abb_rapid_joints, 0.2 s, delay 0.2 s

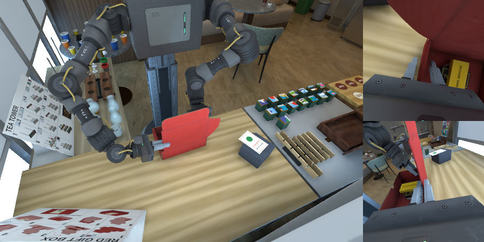R joints 66 41 -101 70 -8 57 -128, 568 -165 124, -5 98 -22, 100 5 0, 6. L joints 88 -3 -122 101 -67 -35 17, 507 34 56, 47 2 -88, 3 -100 0, 32. Torso joints 784. Base. Camera 1025 -266 787, -63 23 -74, 34 94 1
T_ROB_R: MoveAbsJ [66.0,40.9,-100.7,69.9,-7.7,57.3,-127.8], vmax, fine, tool0;
T_ROB_R: g_MoveTo 5.7;
T_ROB_L: MoveAbsJ [87.7,-2.8,-121.9,100.8,-67.1,-34.9,17.0], vmax, fine, tool0;
T_ROB_L: g_MoveTo 32.0;
Set_torso [784.5];
Set_base [0.0,0.0,0.0];

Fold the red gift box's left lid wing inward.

T_ROB_R: MoveAbsJ [65.6,40.6,-100.8,69.5,-7.6,56.8,-128.0], vmax, fine, tool0;
T_ROB_R: g_MoveTo 0.3;
T_ROB_L: MoveAbsJ [94.4,8.7,-113.4,110.7,-64.5,-25.1,21.2], vmax, fine, tool0;
Set_torso [786.1];
Set_base [0.2,0.0,0.0];
